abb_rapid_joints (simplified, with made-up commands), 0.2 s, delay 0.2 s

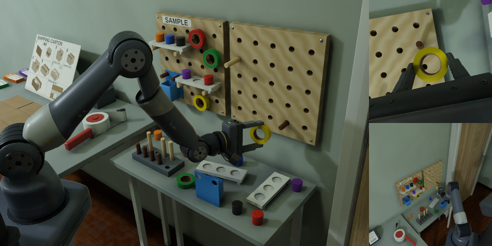R joints 63 62 88 -10 -54 -93, 394 -581 184, 57 -81 -11, -17 1 -99, 63. Torso joints 501. Camera -618 -588 793, 85 20 -48, 19 -98 -8
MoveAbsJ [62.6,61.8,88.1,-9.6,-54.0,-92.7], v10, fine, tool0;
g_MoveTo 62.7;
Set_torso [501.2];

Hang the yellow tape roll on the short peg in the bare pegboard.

MoveAbsJ [63.1,65.7,80.4,-1.8,-56.0,-89.6], v200, fine, tool0;
g_MoveTo 52.8;
